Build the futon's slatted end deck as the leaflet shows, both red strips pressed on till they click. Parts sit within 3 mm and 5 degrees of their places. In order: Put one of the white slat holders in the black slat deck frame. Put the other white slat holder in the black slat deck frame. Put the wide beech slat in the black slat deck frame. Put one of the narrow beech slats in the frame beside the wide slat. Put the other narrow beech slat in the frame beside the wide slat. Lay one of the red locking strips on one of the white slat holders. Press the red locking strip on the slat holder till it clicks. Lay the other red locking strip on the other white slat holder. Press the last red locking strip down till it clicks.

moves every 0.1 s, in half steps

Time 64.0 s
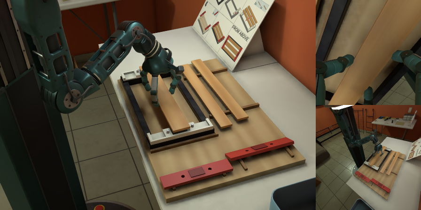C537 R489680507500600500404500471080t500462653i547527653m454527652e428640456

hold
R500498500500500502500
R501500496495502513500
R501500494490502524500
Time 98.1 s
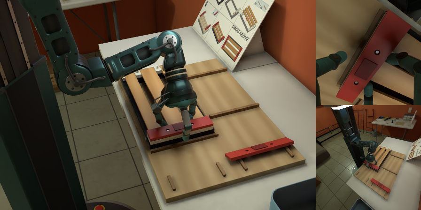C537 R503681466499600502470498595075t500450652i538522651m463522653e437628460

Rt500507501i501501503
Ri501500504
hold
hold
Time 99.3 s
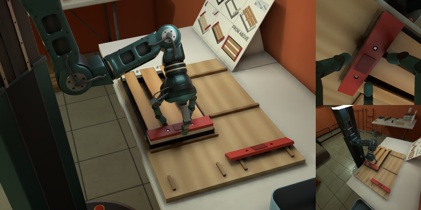C537 R503676467499600502470498595071t500456653i539523651m463521653e437628460

R505480489498490500500
R510492478498482500500
R514500470499474498500
R513508474499478498500
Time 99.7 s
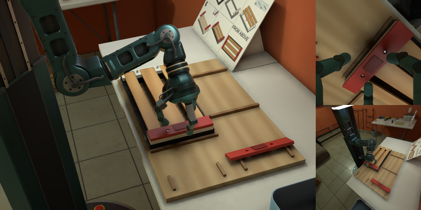C537 R505675462500600500456500590071t500456653i539522652m463521653e436628459

R508514483499486498500
R504510493
R500504498500498500500
hold
hold
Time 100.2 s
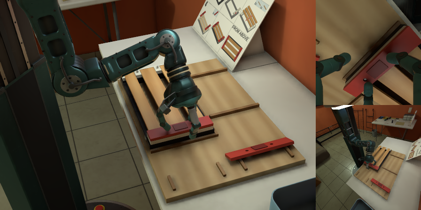C537 R506677460500600500452500588071t500456653i539522652m463521653e435628458

R500508500
R500516500
R500518500
R498520500i499499501
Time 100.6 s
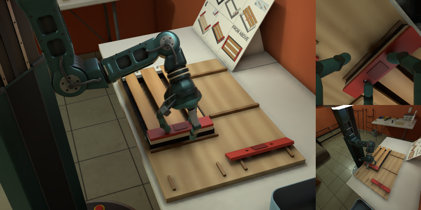C537 R506678460501600501452500588071t500456653i540523652m464521652e435628458

R498528500i498499502
R498532500i497498503
R498532500i496497504
Ri494497504
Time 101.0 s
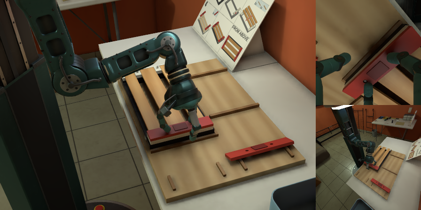C537 R506678460500600501452499588071t500456653i539523652m464521652e435628459

Ri493496504
hold
R498534500
R498542500
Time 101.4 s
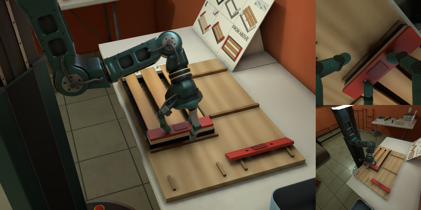C537 R506678460498600501452498588071t500456653i539523653m464521652e437628459

R498550500
R506504500500500500500
Ri499499500
Ri502501498
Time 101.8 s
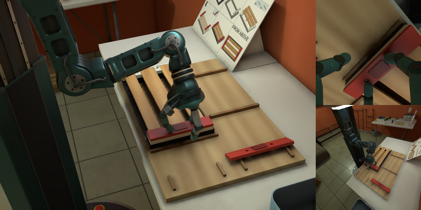C537 R507678461496600501452497588068t500456653i536521654m464521652e438628459

Ri504502497
Ri505503497
R499502498i502501499
R500496498i500500501
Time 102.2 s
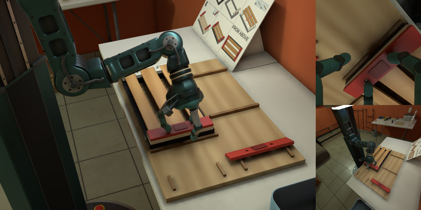C537 R507678460498600501452498588072t500456653i540523651m464521652e437628459

R502484500
R506462500498498500500
R517448496499490496500
R549462483498474485500
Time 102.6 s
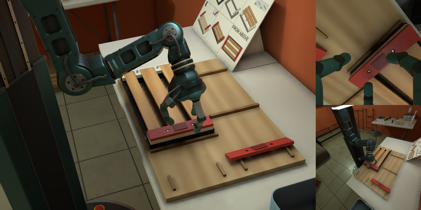C537 R510670460501600500448500585071t500456653i539523652m464521653e438628459

R581484473494460476500
R597496466491454471500
R601500467489452470500
R601500467487452470500
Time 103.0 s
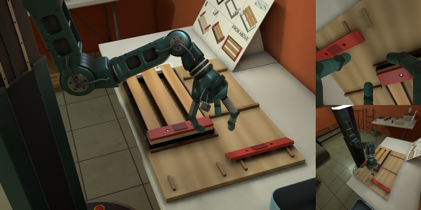C537 R531669453521598498424518562071t500456653i539523652m464521653e441628458

R601498467485452469500
R597500466481454468500
R592500469481458470500
R577500474483466477500
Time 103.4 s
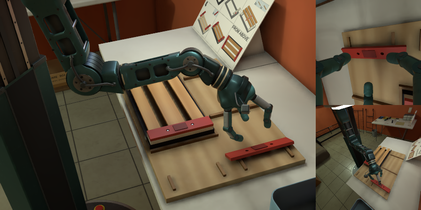C537 R552669447541591496414540532071t500456653i539523652m464521653e446627457

R559500480486474482500
R532502489490486489500
R509500496497496495500
hold
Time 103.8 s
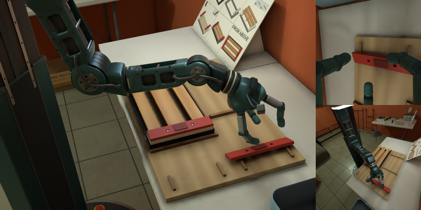C537 R558669445547588495415547522071t500456653i539523652m464521653e450626455

hold
R500500500
hold
R501506504500500508500
R501516511501500519500
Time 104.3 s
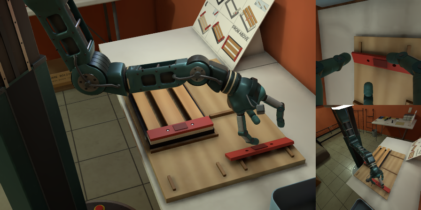C537 R558669445545589495414545522071t500456653i539523652m464521653e451626456

R502526515504498534500
R503536521507498547500
R503540521506500551500
R501544521506500549500
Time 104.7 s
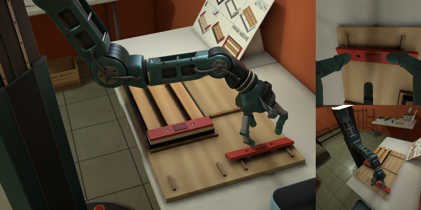C537 R557677449517599498404517523071t500456653i539523652m464521653e465620456

R501542515506500534500
R498538508502500517500
R498528501
R499516498
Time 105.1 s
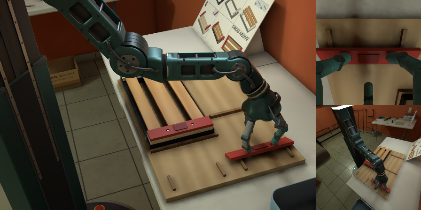C537 R557685451500600500403500523071t500456653i539523652m464521653e475615456

R501510494
R502508492
R504506491i499500501
R505506489
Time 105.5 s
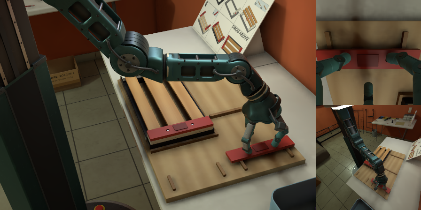C537 R557686450500600500403500523070t500456653i538522652m464521653e476614456

R503506486
R504506484i501501501
R503502486i503502502
R502496490i505503502
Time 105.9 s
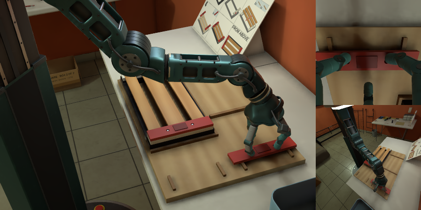C537 R558686448500600499403500523069t500456653i537521653m464521653e477614455

R502494490i506504501
R504496484i504502500
R505496479i499499499
R506500477i497498499
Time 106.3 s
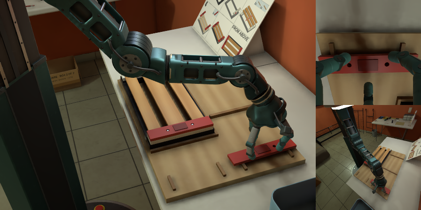C537 R559685445500600500403500523073t500456653i542524654m464521653e477613453

R504500483i497498499
hold
hold
R500500500
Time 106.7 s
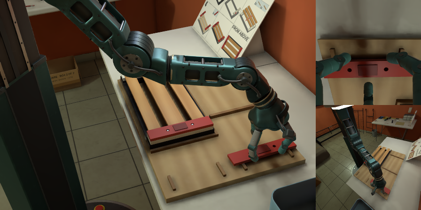C537 R560685442500600500403500523071t500456653i539523653m464521653e478613452

hold
R501502502
R503504505
R503508505
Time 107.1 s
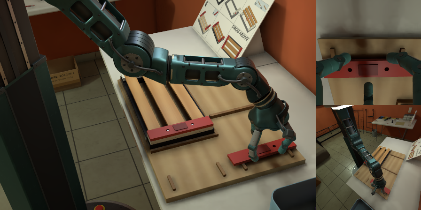C537 R560685443500600500403500523071t500456653i539523653m464521653e478612452

R501512502
R500514500
R500516500
R500512500
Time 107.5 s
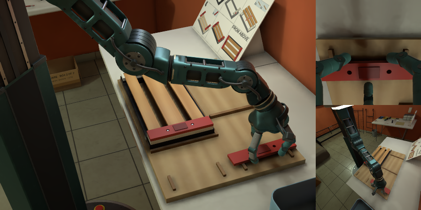C537 R560688443500600500403500523071t500456653i539523653m464521653e480611452

hold
R500500500
hold
Rm501499500
Rm513493500
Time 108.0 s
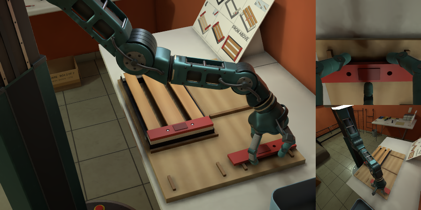C537 R560689443500600500403500523070t500456653i539523653m464521653e480611452

hold
hold
Rm507496499
Ri498499500m510494498
Rt500500499m513493496
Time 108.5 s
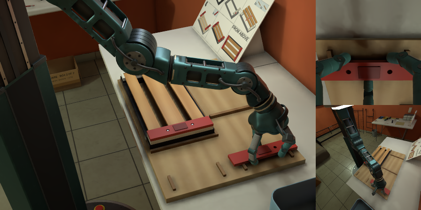C537 R560689443500600500403500523064t500455653i539523653m474515654e480611452

Rt500501499i497498499m515492494
Ri496497499m516491493
Rt500502499i495497499m516491492
Rt500503500i494497499m517490492
hold
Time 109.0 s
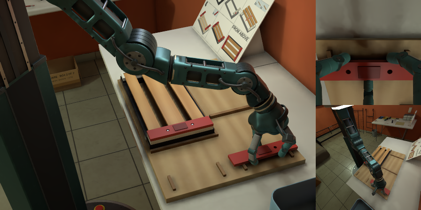C537 R560689443500600500403500523063t500455652i539523652m475514653e480611452

hold
R500496500
R500478500
R500458500
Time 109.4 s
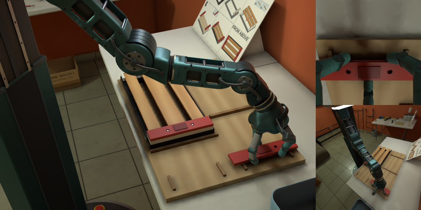C537 R560687443500600500403500523063t500455652i539523652m475514653e479612452

R500436500
R498426500
R500448500
R500482500
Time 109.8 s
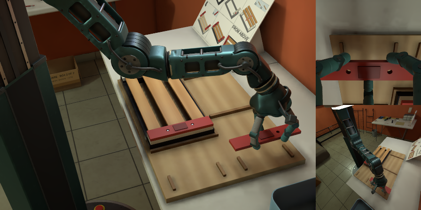C537 R560674443501600500403501523063t500455652i539523652m475514653e477614453

hold
R500500500
hold
R497500503
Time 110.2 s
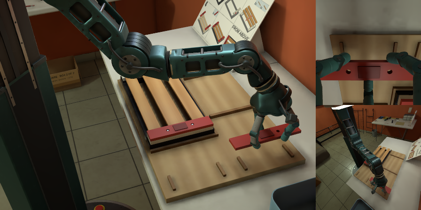C537 R560674443500600500403500523063t500455652i539523652m475514653e477613453

R485500519
R472500538
R456500559
R444500575
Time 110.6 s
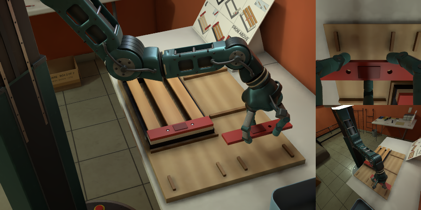C537 R554674450501600500403501523063t500455652i539523652m475514653e471617456

R438500585
R435498587
R435500587501500502500
R435500587
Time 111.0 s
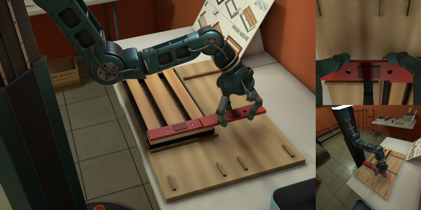C537 R540674469501600500403501523063t500455652i539523652m475514653e458623462

R435500587
R435500587
R435500587
R435500587
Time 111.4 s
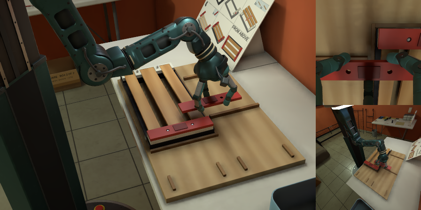C537 R526674487500600500403500523063t500455652i539523652m475514653e449626466

R435500589
R435502589
R437500587
R437500587
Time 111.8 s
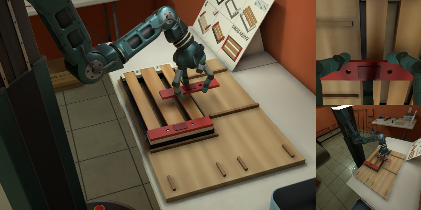C537 R512674506500600500403500523063t500455652i539523652m475514653e444626469

R437500587
R435500589
R435498589
R435500587
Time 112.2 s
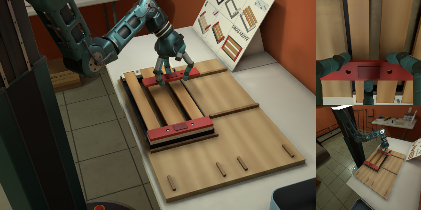C537 R498674525500600500403500523063t500455652i539523652m475514653e442625476

R435500587
R435500587
R441502580
R447506571
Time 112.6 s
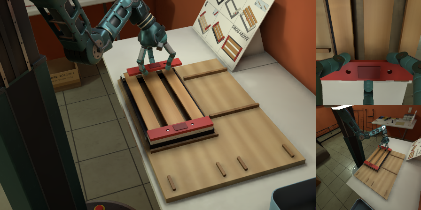C537 R484674543500600500403500523063t500455652i539523652m475514653e441622486

R463516550
R478522530
R491516512
R497506503
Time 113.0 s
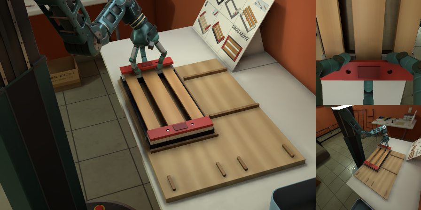C537 R478678550500600500403500523063t500455652i539523652m475514653e440620492

hold
hold
R500502500498500500500
R500504500
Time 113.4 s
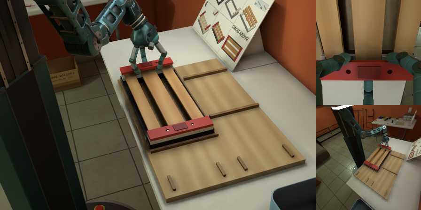C537 R478678550500600500403500523063t500455652i539523652m475514653e440620492

R500506500
R500508500
R500510500
R500512500
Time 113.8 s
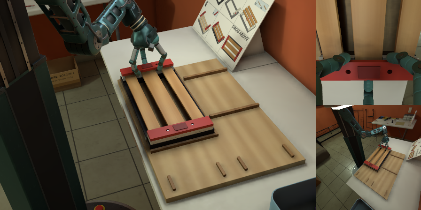C537 R478680551500600499403500523063t500455652i539523652m475514653e440620492

R500512500
hold
hold
Rt500501500i499499500m490506500
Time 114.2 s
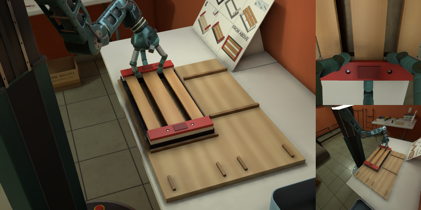C537 R478681550500600499403500523063t500455652i539523652m475515653e440620493

Rt500502500m486508500
R498502501500500500500t500503500i498499500m486508499
Ri497499501m487507499
Rt500503500m496502500
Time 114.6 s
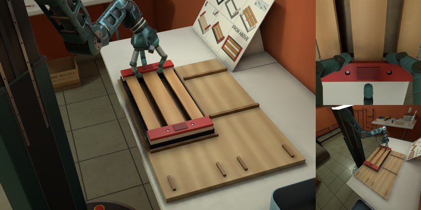C537 R478681550500600499403501523074t500456653i538522653m459524652e440620492

Rm501500501
Rm503498501
hold
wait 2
R500498500
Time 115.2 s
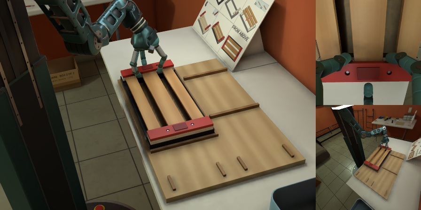C537 R478681550500600499403501523071t500456653i538522653m462522653e440620492

R500494498
R500478498
R500464500t500498500i501501499
R497466503500496500500t500497500i502501498
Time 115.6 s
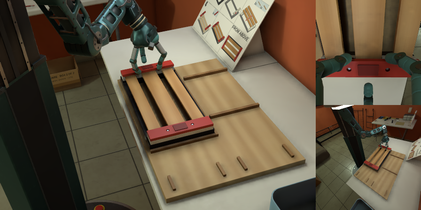C537 R478677550500600499403500523070t500457653i537521653m462522653e440620492

R493480511500488500500i502501499
R488492522500478500500t500499500
R485500529502472500500t500501500
R485508525502476500500
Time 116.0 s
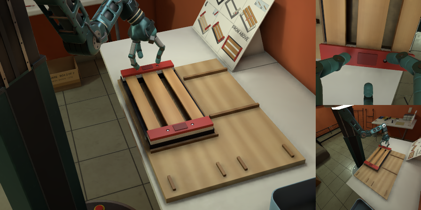C537 R476675554500600500400500509073t500455653i539522652m462522653e439620493

R490514516500486500500
R496510507500494500500
hold
hold
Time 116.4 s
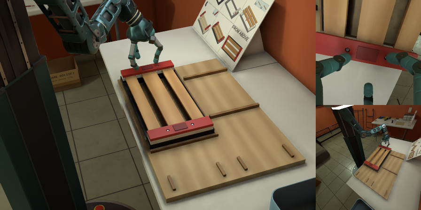C537 R475677556500600500400500502072t500456653i539522652m462522653e439620493

hold
hold
R500508500
R500516500
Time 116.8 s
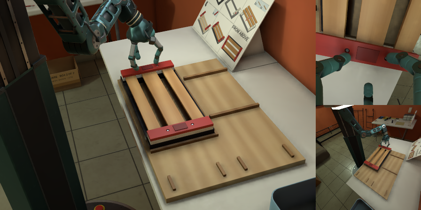C537 R475678556500600500400500503072t500456653i539522652m462522653e439620493

R500518500
R500520498i499499501
R500528498t500499500i497499502
R500534498t500498501i496498503
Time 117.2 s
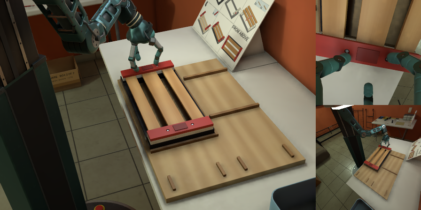C537 R475678556501600499400501502073t500456652i540523651m462522653e439619494

R500534498t500497501i495497504
Ri494496504
Ri493496504
R500536498504500501500
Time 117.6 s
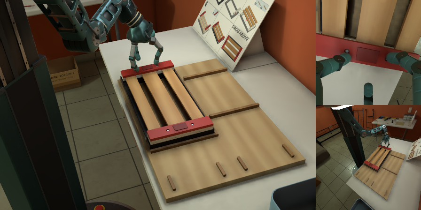C537 R475678556500600498400500502072t500456652i539523653m462522653e439619495

hold
R500532498t500499500i499500500
R500514498t500501500
R500492498t500499500i501500500
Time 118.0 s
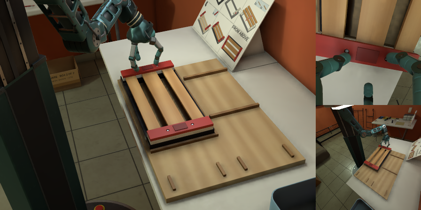C537 R475678556499600498400499502072t500456652i539522653m462522653e439619495

R500462498i501501500m499501500
R498432493507500496500t500495500i504502500m496502500
R489412477518500492500t500490500i508505500m491505500
R481406460528500486500t500486500i512507500m488507500
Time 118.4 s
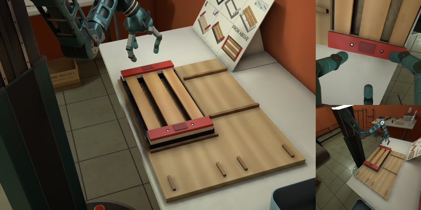C537 R474663554504600508400503502086t500448653i544526653m456526653e438622490

R474412448537500482500t500486500i512507499m487507499
R472424446542500480500
R477442453535500482500
R482458465526500488500i502501500m498501500
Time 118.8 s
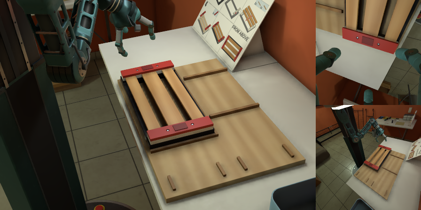C537 R469648544516593534401515505109t500437653i554531652m446531652e431628469

R490478481514500493500
hold
hold
hold
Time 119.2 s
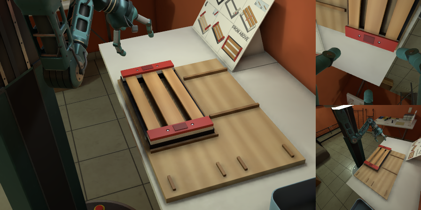C537 R468646543518591538402517505110t500437653i555532652m445532652e430628464

hold
hold
hold
hold
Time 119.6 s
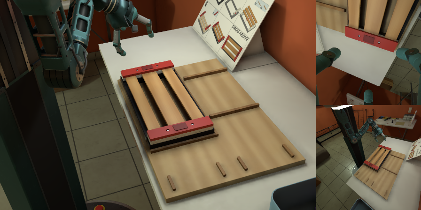C537 R468646542518591538402517506110t500437653i555532652m445532652e430628464

hold
hold
hold
R500500500
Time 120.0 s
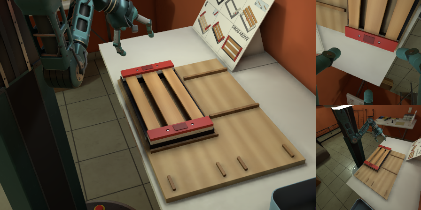C537 R468646542518591538402517506110t500437653i555532652m445532652e430628465

hold
hold
